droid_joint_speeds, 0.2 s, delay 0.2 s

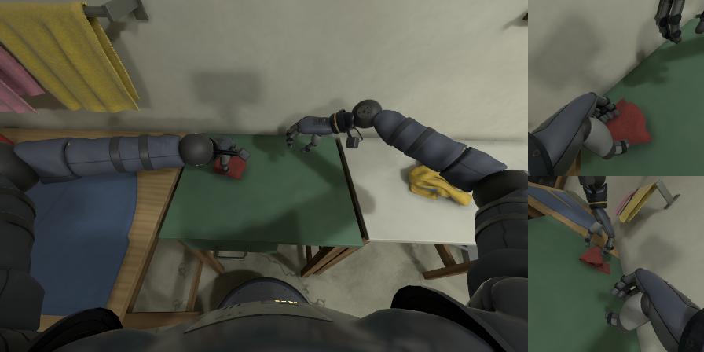R joints 62 52 -67 92 110 -47 -48, 567 -145 892, 11 29 -95, 33 89 31, 31, tips 15 24 124, 21 70 125, 4 70 125, -12 70 122, -28 72 110. L joints 83 40 -99 116 36 -66 79, 538 89 866, 11 -2 -99, -98 19 -11, 49, tips 15 -15 124, 21 -78 125, 4 -79 125, -13 -79 122, -28 -81 109. Torso joints 643. Base. Head -3 54. Camera 123 -4 1345, 59 -4 -81, -6 -100 0

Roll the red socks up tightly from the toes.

[0.00, 0.00, 0.00, 0.00, 0.00, 0.00, 0.00, 0.68, 0.000, 0.000, 0.000, 0.000, 0.000, 0.000, 0.000, 0.000, 0.000, 0.000, 0.000, 0.000, 0.000, 0.000, 0.000, -0.30, 0.01, -0.06, -0.02, -0.61, 0.06, 0.23, 0.49, 0.000, 0.000, 0.000, 0.000, 0.000, 0.000, 0.000, 0.000, 0.000, 0.000, 0.000, 0.000, 0.000, 0.000, 0.000, 0.001, 0.000, 0.000, 0.00, 0.00, 0.00]
